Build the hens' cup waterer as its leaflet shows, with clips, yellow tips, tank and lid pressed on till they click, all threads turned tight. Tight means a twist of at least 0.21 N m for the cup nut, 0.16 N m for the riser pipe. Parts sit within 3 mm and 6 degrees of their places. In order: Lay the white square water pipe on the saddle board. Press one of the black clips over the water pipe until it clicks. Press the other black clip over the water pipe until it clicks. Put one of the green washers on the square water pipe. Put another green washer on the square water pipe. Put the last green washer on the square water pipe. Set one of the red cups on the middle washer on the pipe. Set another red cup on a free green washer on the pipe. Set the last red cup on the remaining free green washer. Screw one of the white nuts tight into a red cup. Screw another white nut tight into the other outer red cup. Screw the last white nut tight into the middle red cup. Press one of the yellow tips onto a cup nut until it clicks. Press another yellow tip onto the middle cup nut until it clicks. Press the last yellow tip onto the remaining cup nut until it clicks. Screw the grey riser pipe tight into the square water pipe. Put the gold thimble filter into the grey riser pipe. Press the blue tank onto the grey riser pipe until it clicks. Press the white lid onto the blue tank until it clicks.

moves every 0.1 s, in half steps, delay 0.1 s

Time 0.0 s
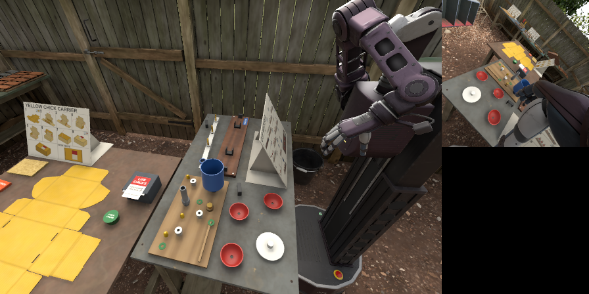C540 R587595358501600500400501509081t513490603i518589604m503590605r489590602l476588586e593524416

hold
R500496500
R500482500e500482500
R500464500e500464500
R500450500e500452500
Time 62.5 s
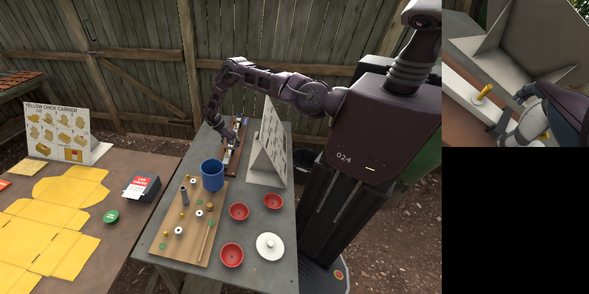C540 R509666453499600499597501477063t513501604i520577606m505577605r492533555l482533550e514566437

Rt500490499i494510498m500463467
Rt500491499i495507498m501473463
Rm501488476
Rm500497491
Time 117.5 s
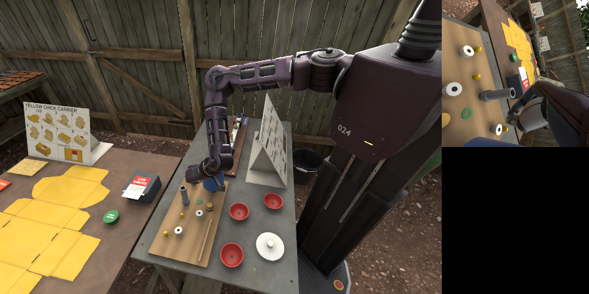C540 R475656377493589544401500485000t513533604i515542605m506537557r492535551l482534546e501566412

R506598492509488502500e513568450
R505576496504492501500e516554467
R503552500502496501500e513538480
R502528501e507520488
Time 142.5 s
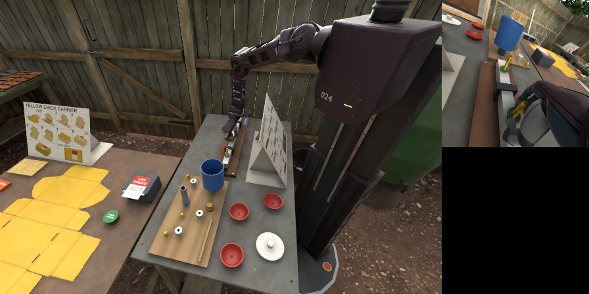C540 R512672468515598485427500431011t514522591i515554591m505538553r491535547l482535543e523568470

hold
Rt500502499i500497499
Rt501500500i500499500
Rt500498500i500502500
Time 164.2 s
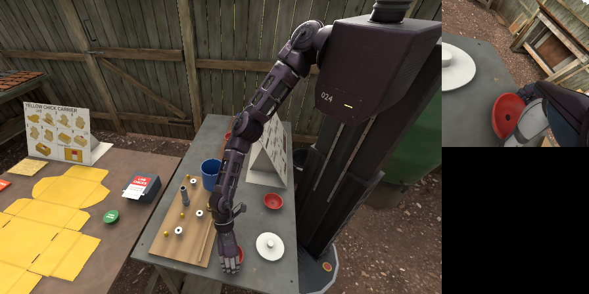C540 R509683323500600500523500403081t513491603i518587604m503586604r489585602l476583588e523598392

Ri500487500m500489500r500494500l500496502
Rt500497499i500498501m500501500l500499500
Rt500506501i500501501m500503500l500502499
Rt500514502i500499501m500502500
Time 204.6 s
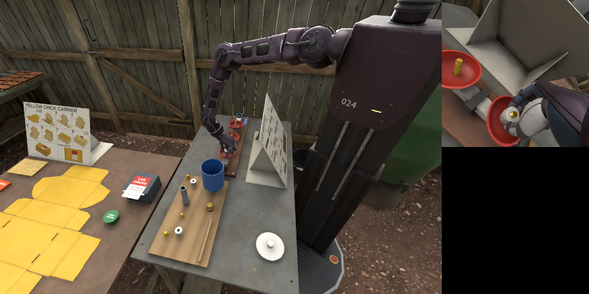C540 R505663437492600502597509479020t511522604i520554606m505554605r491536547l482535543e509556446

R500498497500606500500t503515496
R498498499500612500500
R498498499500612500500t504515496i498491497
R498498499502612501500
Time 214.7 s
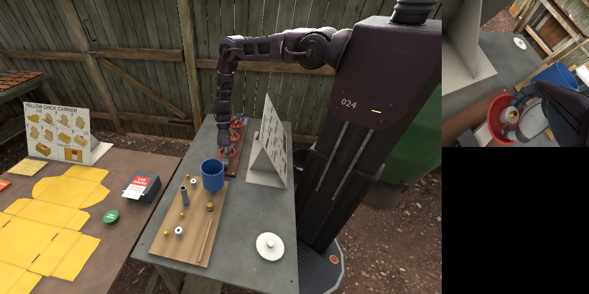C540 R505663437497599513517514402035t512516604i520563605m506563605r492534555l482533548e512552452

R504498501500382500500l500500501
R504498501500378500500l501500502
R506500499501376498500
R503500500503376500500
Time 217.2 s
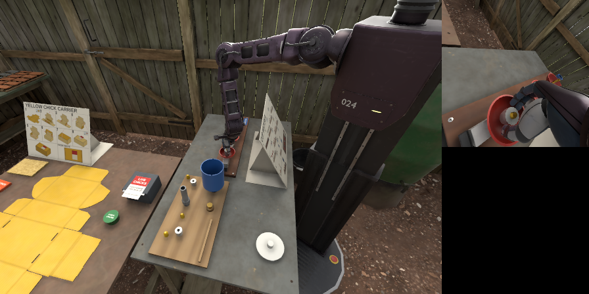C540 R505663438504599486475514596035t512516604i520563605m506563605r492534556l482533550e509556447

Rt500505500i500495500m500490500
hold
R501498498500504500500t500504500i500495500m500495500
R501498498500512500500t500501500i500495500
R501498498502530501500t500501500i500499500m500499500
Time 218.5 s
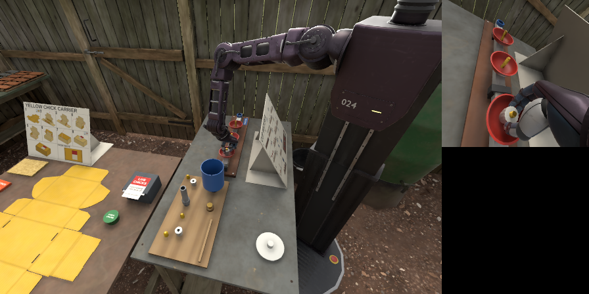C540 R506663438489599493581514557020t511521604i520555605m505553605r492534552l483533547e508556445

R501500498500622500500r500500498
R500498500500622500500t504512497r500500498l500500498
R500498500500624500500r500501498
R500498500499622502500
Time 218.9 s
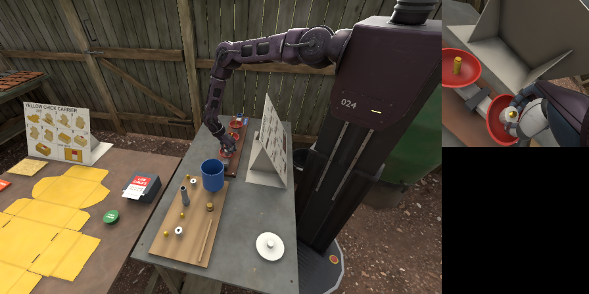C540 R505664437487599504596513474020t511522604i520555605m505553605r492534549l482533545e509555448

R502498501502620501500
R499498502502620501500
R500500503500618500500r499501499l500501499
R500500503500612500500
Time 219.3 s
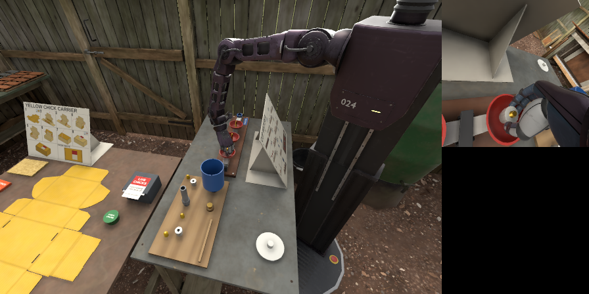C540 R505663437494599512543514411020t511522604i520556605m505553605r492535548l482533544e511553451

R502498501502604501500t504514496i499492498m500492497
R502498501502600501500
R504500501500596500500e508498509
R504500501500596500500
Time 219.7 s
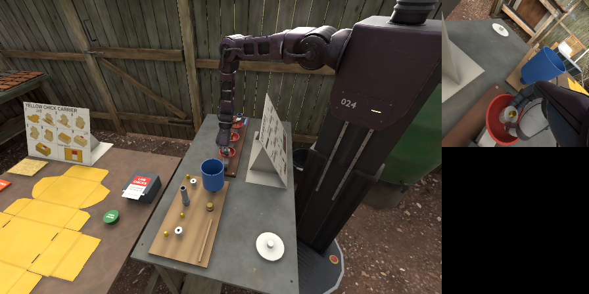C540 R505664438504599513469514406019t512522604i520555605m505553605r491535547l482534543e513551453

R504498501501602498500
R503498500501608498500
R504500501503606500500
R506500499503594500500
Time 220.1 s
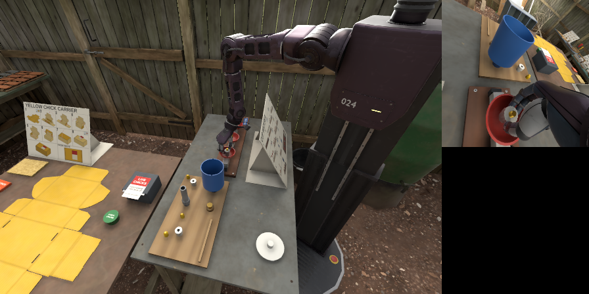C540 R504664438512599506415514450019t512522604i520555605m505553605r491535547l482534543e514551454

R506498499503562500500
R504498498500528500500
R504498498500506500500
hold
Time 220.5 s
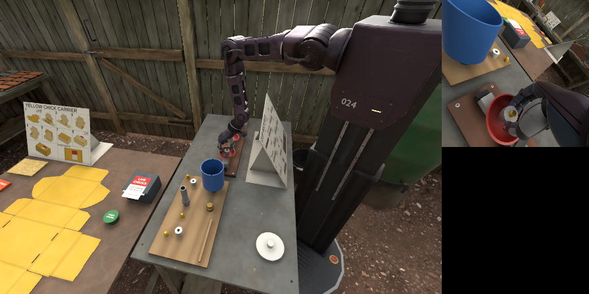C540 R505664438514599501401514493019t513522604i520555605m505553605r491535547l482534543e514553454

hold
hold
R502500497501498498500t501509498i499495499m500496499l500501500
R502500497501492498500t500501500i500499500m500499500l500501500
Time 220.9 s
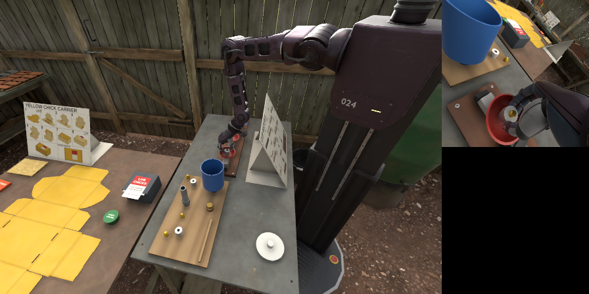C540 R505664438513599501401514493019t513522604i520555605m505553605r491535547l482534543e514553454

R502498497500474500500t500498500i500502500m500502500l500499500
R502498497500450500500t500496500i500504500m500504500l500499500
R502500494500420500500t500494500i500505500m500508500r500500501l500499501
R502500494500400500500t500496500i500505500m500509500r500498503l501499502
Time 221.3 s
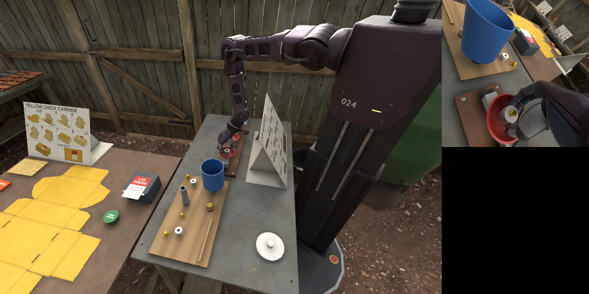C540 R505664438513599505406514468026t513519604i520559605m505556605r491535547l481534543e514552454

R501498496500396500500m500508500r500499505l501499504
R501498496500398500500i500501500m500503500r500499503
R502498497500404500500m500499500r500500502
R502500497500406500500r500500502l500500501
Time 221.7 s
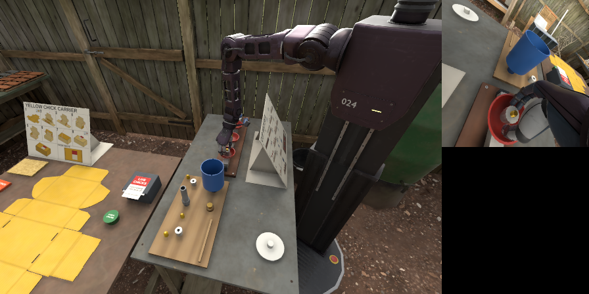C540 R505664438506599512451513414035t513516604i520563605m505564605r491534552l482533547e514551454

R505500496501406498500l500500501
R505498496501402498500r500500502l500500501
R504498498500400500500r500500502l500500501
R506498499500394500500l501500501
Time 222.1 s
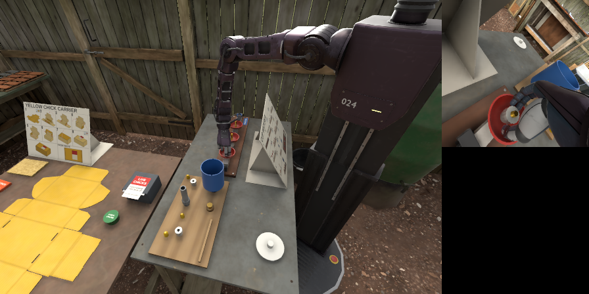C540 R505664438497599514516514402034t513516604i520563605m505563605r491534554l482533548e513552453

R506498499501388498500l501500501
R504500501501384498500r500500501l500500501
R504500501501382498500l500500501
R504498501501382498500l500500501
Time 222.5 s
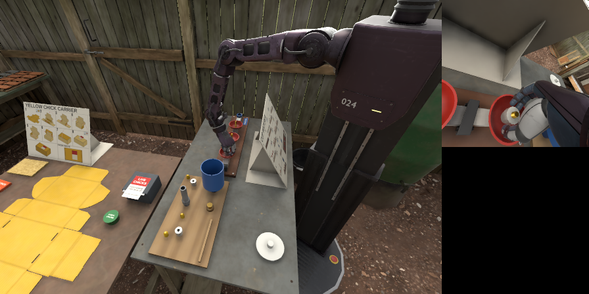C540 R505664438488599508580514442034t513516604i520563605m505562605r491534555l482533549e512554451

R504498498501382498500
R503500500500382500500
R503500500500382500500
R503498500501384498500
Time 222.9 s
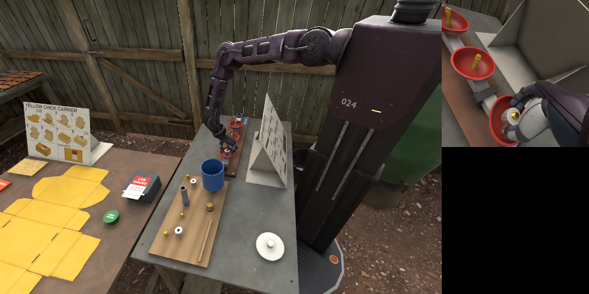C540 R505664438486599497597515520034t513516604i520563605m505562605r491534556l482533550e510556448

R503498500501382498500
R503498500501384498500
R502500497500384500500
R501500498500392500500
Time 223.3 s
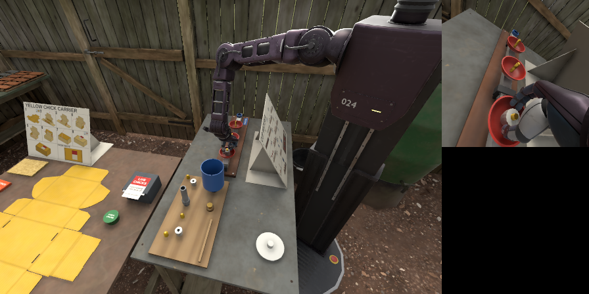C540 R505664438493599488551514585034t513516604i520563605m505562605r491534556l482533550e509557447

R501500498500404500500
R501498498500438500500
R502498497500472500500
hold
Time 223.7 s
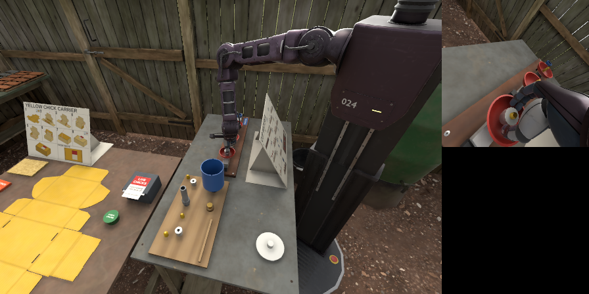C540 R505664438500599486497514599034t513516604i520563605m505562605r491534556l482533550e510557448

R501500498
hold
Rt500509500i500495500m500495500
R501500498500502500500
R501500498500504500500t500504500i500494500m500495500
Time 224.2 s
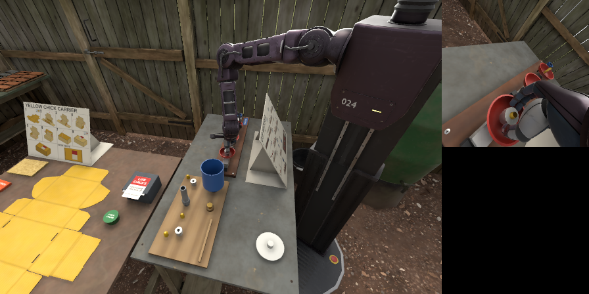C540 R505664438501599486496514599028t513519604i520560606m505560605r491534556l482533550e510557448

R501498498500506500500t500496500i500494500m500495500
R501498498500516500500t500502500i500499500m500499500
R501500498500534500500t501508499i499497499m500499499r500500499l500500499
R502500497500560500500t501510498m500499499r500500497l501500498
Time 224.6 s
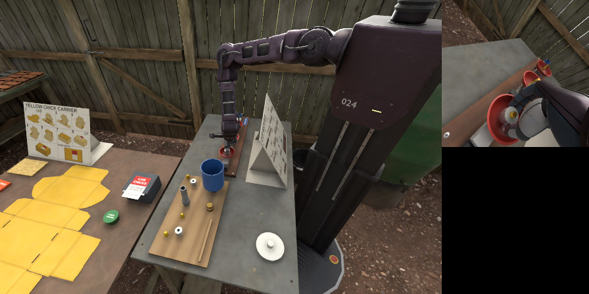C540 R505664438499599486505514599024t512520605i520556606m505556605r491534556l482533550e510557448

R501500498500588500500i499496499m500498499
R503500500501608498500t502509498i499495499m500497499l501500498
R503498500501614498500t502510498i499493498m500496499r500500498l501500498
R504498498500618500500t503512497m500496499r500500498
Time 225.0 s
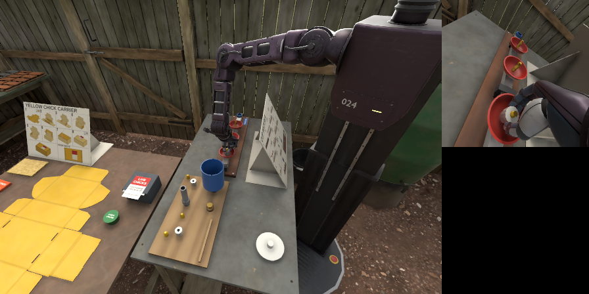C540 R505664438491599489563514576021t511521604i520556605m505555604r492534553l483533547e510558447

R502498497500618500500t503514497i499493498m500496499r500500498l500500498
R502498497500620500500t503515496i499493498m500495498r500500498l500500498
R501498498500618500500t504516496r500500498
R501498498500618500500i499492498r500500498l500501498
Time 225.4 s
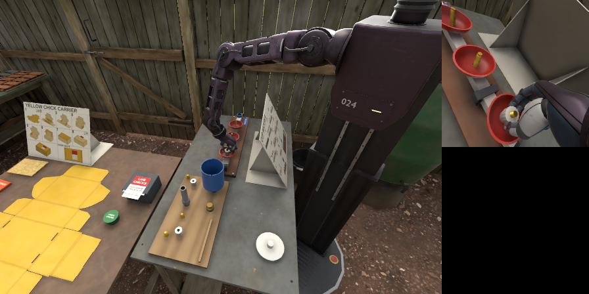C540 R505664437486599499599514504020t511522604i520556605m505555604r492534550l482533545e510557448

R501498498500616500500r500501498
R500498500500618500500
R500498500500618500500
R500500500500616500500
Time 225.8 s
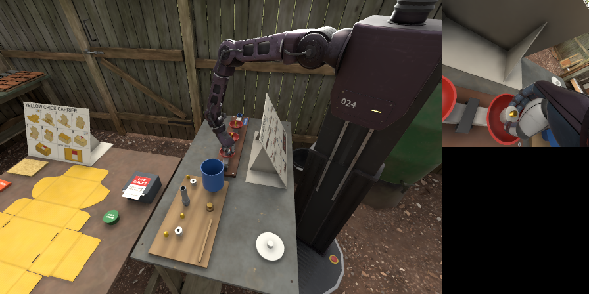C540 R505664437490599510569514429020t512522604i520556605m505555604r492534548l482534543e512555451

R500500500500610500500r500501499l500501500
R501498498500604500500
R501498498500598500500
R503498500500598500500
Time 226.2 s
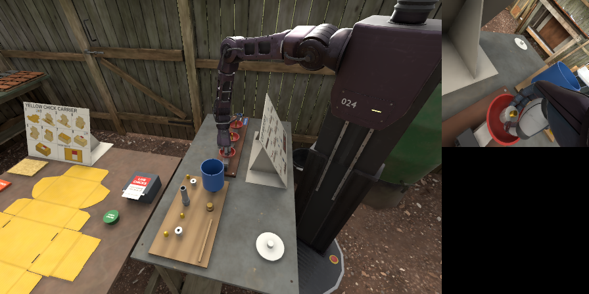C540 R505664437500599513501513401020t512522604i520556605m505555604r492535548l482535543e513552453

R503498500500596500500
R502498501501596498500
R503498500503598500500
R501498498502606501500
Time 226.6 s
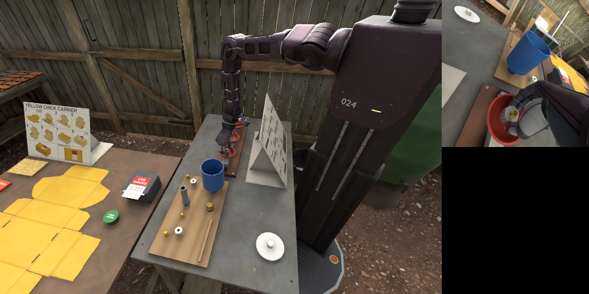C540 R505664438509599510438514423020t512523604i520556605m505555604r492535547l482535543e514551455

R502500501502610501500
R502500501502606501500
R504498501503586500500
R506498499501550498500
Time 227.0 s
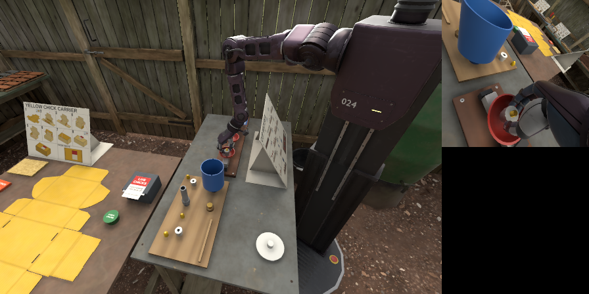C540 R505664438513599502402514485020t512523604i520556605m505555604r492535547l482535543e515552455

hold
hold
hold
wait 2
R501498496
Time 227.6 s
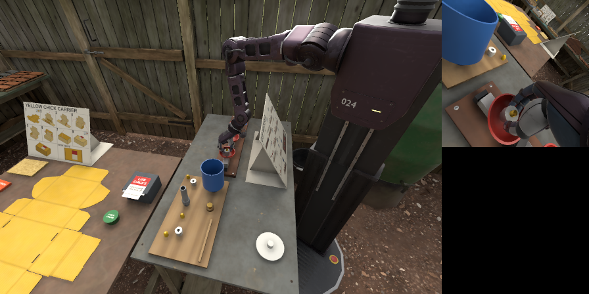C540 R505664438514599500401514500020t513523604i520556605m505555604r492535547l482535543e515553455

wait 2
Rt502514496r500501499
Rt501507498i499496499m500497499
R502498497500494500500t500499500i500501500m500501500r500499500
R502498497500474500500t500498500i500502500m500502500r500499501
R501498496500450500500t500496500i500504500m500504500
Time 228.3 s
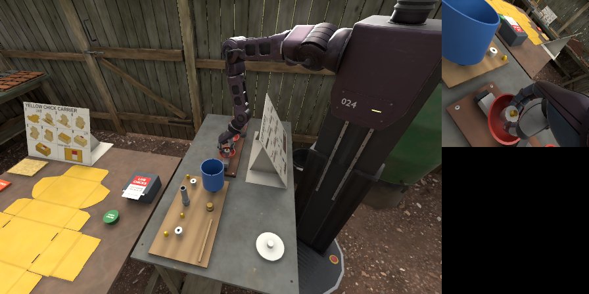C540 R505664438514599500401514496023t512522604i520558606m505556605r492535547l482535543e515553455

R501498496500422500500t500494500i500505500m500506500r500500502l500500501
R501500496500402500500m500506500r500500503
R501500498500396500500i500502500m500503501r500499503l500498504
R501498498500396500500t500499500r500499505l500499503
